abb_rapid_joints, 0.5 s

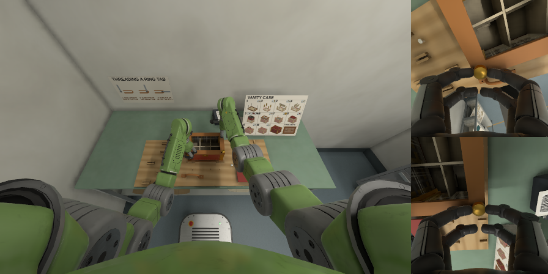R joints -9 39 6 49 137 116 152, 631 -124 133, 0 -7 -100, 100 -3 0, 18, tips 18 -18 131, 18 16 131, -18 10 128, -18 -11 128. L joints -12 0 30 77 123 143 -157, 476 117 131, -6 3 -100, -40 -92 0, 18, tips 18 18 131, 18 -16 131, -18 -10 128, -18 9 128. Torso joints 841. Base. Head 0 56. Camera 106 0 876, 56 0 -83, 0 -100 0
T_ROB_R: MoveAbsJ [-9.5,38.8,5.7,49.3,137.5,115.7,152.3], vmax, fine, tool0;
T_ROB_R: g_MoveTo 18.4;
T_ROB_R: Set_thumb [18.1,-18.0,130.7];
T_ROB_R: Set_index [18.4,16.4,131.0];
T_ROB_R: Set_middle [-18.4,10.2,128.2];
T_ROB_R: Set_ring [-18.4,-11.2,128.4];
T_ROB_L: MoveAbsJ [-12.1,0.0,29.7,76.7,123.3,142.5,-157.3], vmax, fine, tool0;
T_ROB_L: g_MoveTo 17.9;
T_ROB_L: Set_thumb [18.5,17.7,130.5];
T_ROB_L: Set_index [18.4,-16.1,130.6];
T_ROB_L: Set_middle [-18.4,-9.7,128.4];
T_ROB_L: Set_ring [-18.4,8.8,127.9];
Set_torso [841.3];
Set_base [0.0,0.0,0.0];
Set_head [0.0,56.0];

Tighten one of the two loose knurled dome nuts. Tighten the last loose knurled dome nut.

T_ROB_R: MoveAbsJ [-9.3,38.5,6.4,48.9,137.8,115.0,142.5], vmax, fine, tool0;
T_ROB_R: g_MoveTo 20.6;
T_ROB_R: Set_thumb [17.9,-19.1,130.7];
T_ROB_R: Set_index [18.4,17.4,131.0];
T_ROB_R: Set_middle [-18.4,11.1,127.8];
T_ROB_R: Set_ring [-18.4,-12.5,128.5];
T_ROB_L: MoveAbsJ [-12.1,0.6,28.6,77.8,123.1,143.8,-148.2], vmax, fine, tool0;
T_ROB_L: g_MoveTo 19.9;
T_ROB_L: Set_thumb [18.6,18.8,130.5];
T_ROB_L: Set_index [18.4,-17.2,130.6];
T_ROB_L: Set_middle [-18.4,-10.5,128.4];
T_ROB_L: Set_ring [-18.4,10.4,127.7];
Set_base [-0.2,-0.1,0.0];
Set_head [0.2,56.0];
